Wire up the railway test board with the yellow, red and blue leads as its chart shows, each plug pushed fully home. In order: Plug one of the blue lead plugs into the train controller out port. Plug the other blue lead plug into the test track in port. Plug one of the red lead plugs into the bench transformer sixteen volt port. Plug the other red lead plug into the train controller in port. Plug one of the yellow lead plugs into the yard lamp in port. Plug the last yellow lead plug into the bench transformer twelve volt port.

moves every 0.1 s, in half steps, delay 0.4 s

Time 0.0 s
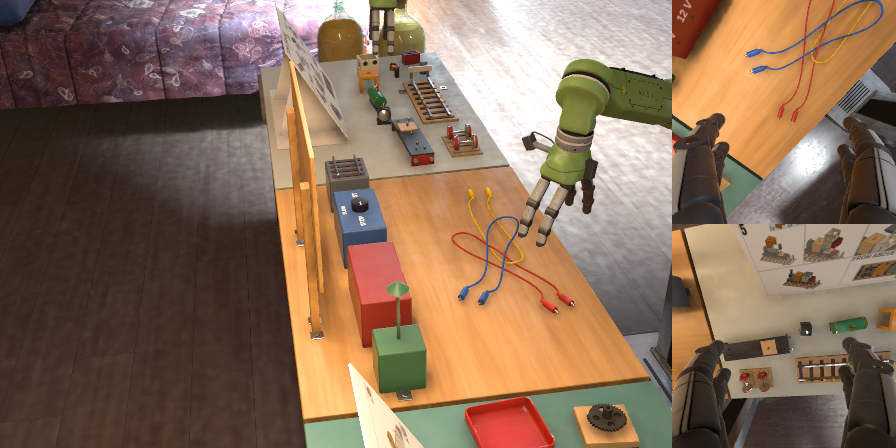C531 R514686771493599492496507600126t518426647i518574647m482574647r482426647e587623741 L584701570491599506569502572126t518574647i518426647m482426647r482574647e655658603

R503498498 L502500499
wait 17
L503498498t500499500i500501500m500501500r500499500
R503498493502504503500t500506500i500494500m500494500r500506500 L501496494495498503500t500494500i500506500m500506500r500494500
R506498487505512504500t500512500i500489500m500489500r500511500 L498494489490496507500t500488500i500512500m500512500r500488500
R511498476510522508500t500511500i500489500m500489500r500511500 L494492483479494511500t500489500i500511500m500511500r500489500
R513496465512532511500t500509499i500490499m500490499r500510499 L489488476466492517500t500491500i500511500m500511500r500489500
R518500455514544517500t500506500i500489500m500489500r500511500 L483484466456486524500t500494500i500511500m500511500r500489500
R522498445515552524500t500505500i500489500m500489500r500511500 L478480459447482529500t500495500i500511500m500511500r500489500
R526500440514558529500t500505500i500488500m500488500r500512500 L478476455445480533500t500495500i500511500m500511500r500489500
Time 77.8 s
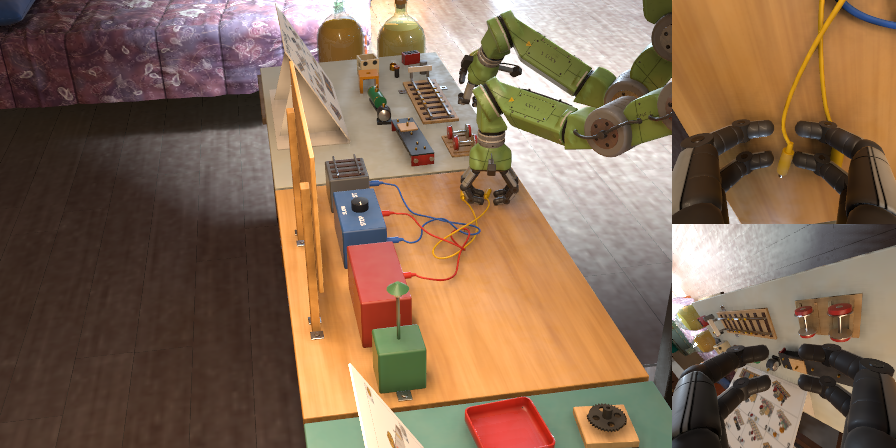C531 R566711742476579557488555418028t518478631i518522630m482522630r482478631e644687669 L570748670500600500401500514020t518518630i518482630m482482630r482517630e620677612

Lt500496500i500505500m500499500r500501500
Lt500496500i500505500
Lt500496500i500505500
Lt500496500i500505500
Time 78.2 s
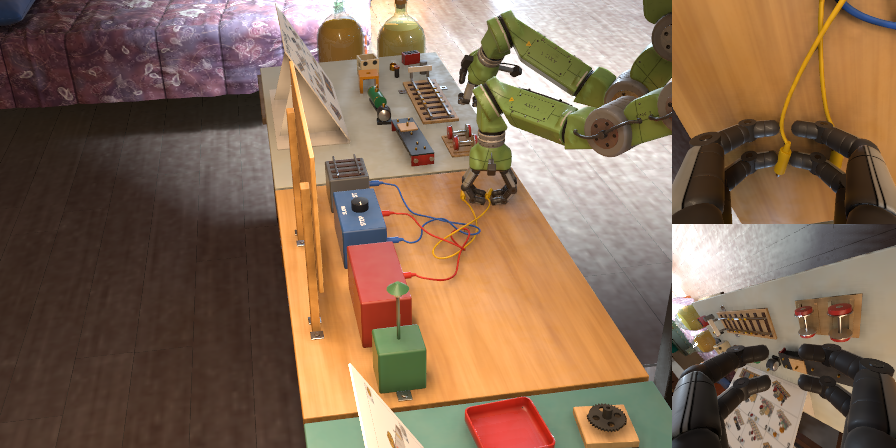C531 R566711742476579557488555418028t518478631i518522630m482522630r482478631e644687669 L570748670500600500401500514011t518514630i518488631m482486631r482513631e620677612

Lt500496500i500505500
Lt500496500i500501500
Lt500497497i500507496m500506497r500494497
Lt500490492i500517488m500517490r500483490
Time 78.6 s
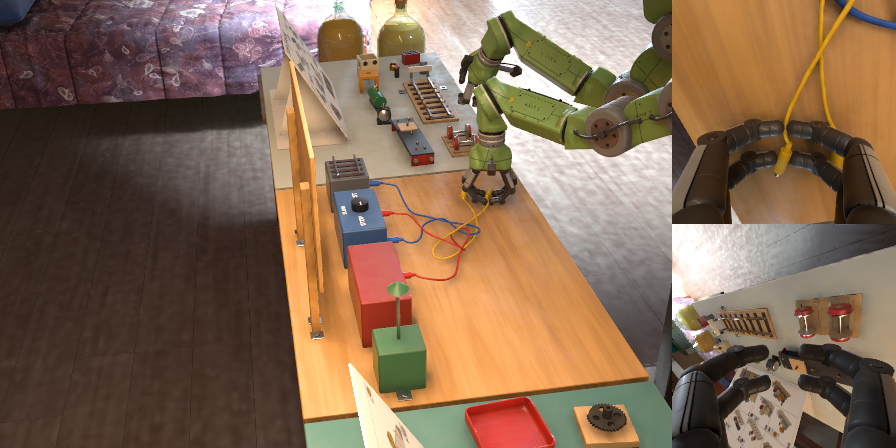C531 R566711742476579557488555418028t518478631i518522630m482522630r482478631e644687669 L570748670500600500401500514001t518509631i518493631m482486631r482514631e620677612

Lt500484487i500525480m500524483r500476483
Lt500483487i500526479m500525482r500475482
Lt500484488i500525480m500524484r500476484
hold
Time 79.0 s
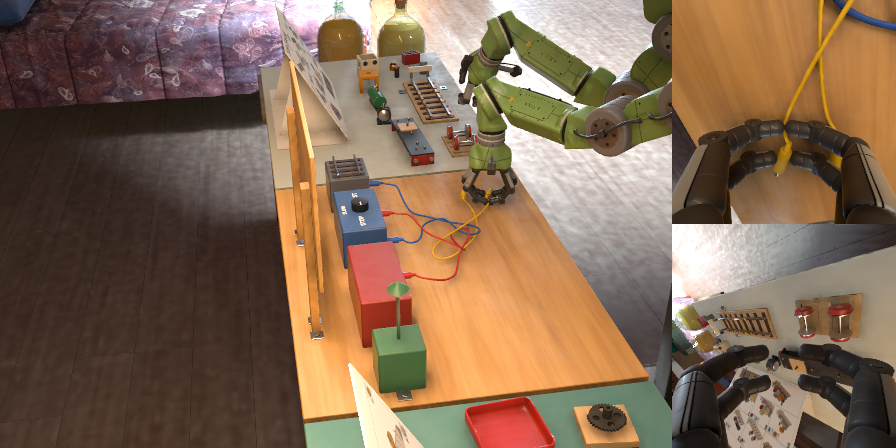C531 R566711742476579557488555418028t518478631i518522630m482522630r482478631e644687669 L570748670500600500401500514000t518508631i518493632m482486631r482514631e620677612

hold
L496492500
L488484500
L475468497499496503500t500484488
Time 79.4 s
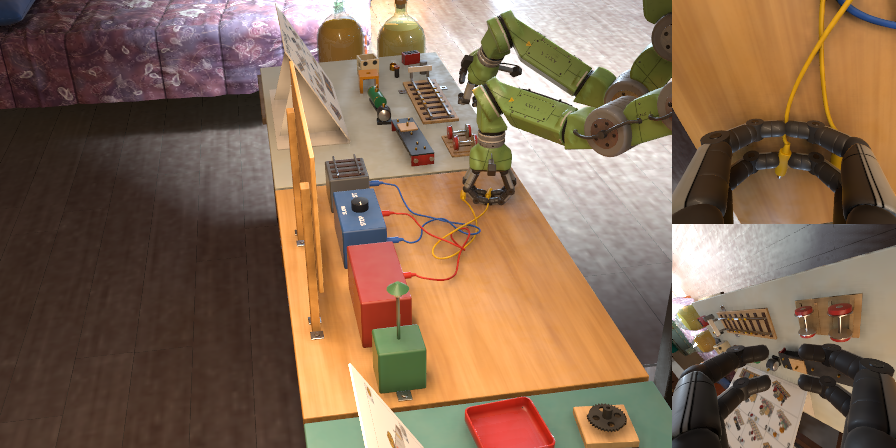C531 R566711742476579557488555418028t518478631i518522630m482522630r482478631e644687669 L570749670500600500401500514000t519507630i518495630m482489629r482511629e620677612

L465454490500492507500i500525480
L456440469499484517500
L453436445498478523500
L457442423498472530500
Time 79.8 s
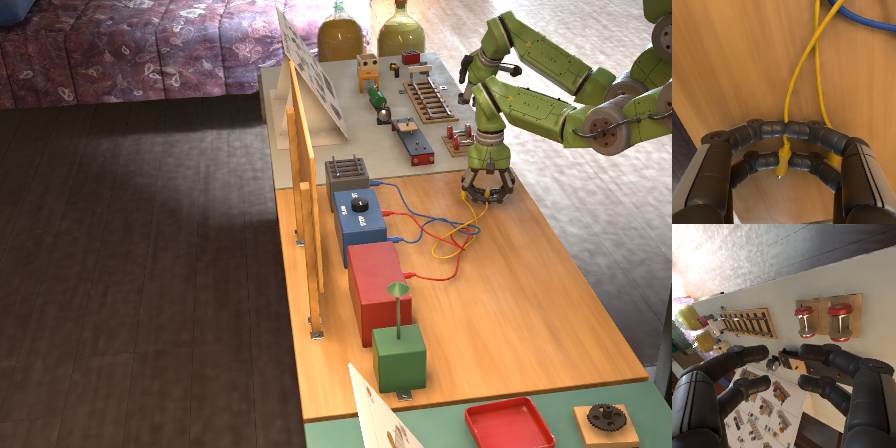C531 R566711742476579557488555418028t518478631i518522630m482522630r482478631e644687669 L569747670500600500401500514000t519507630i518495630m482489629r482511629e619677612

L464452407498468534500
L471464397499464536500
L477472394504464536500
L483480392506464534500
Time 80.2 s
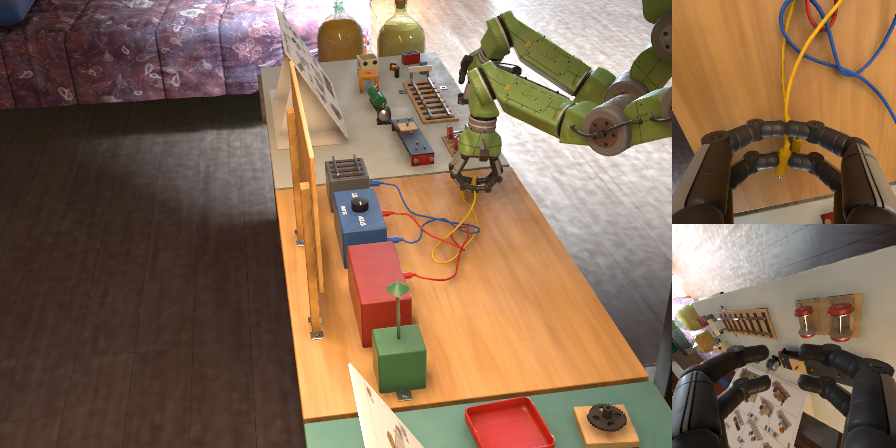C531 R566711742476579556488555418028t518478631i518522630m482522630r482478631e644687669 L560736665490600499401490504000t519506630i518495630m482489629r482511629e619676609

L487484387508464535500
L488490386512462533500m500524483
L491494387515462531500
L492498388517462527500
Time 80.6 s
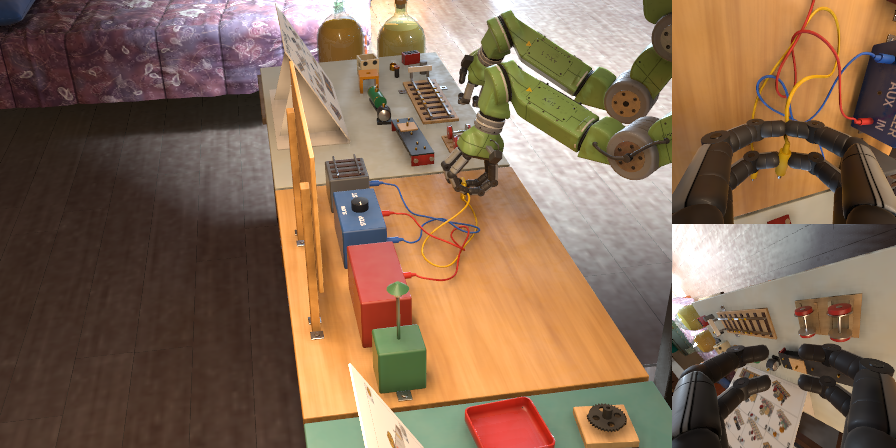C531 R566711742475579557488555418028t518478631i518522630m482522630r482478631e644687669 L553728647470595495406470483000t519507630i518495630m482489629r482511629e629683596

L494500387521460525500
L497504388524460518500i500525480
L498504390525460513500
L496504391527460504500
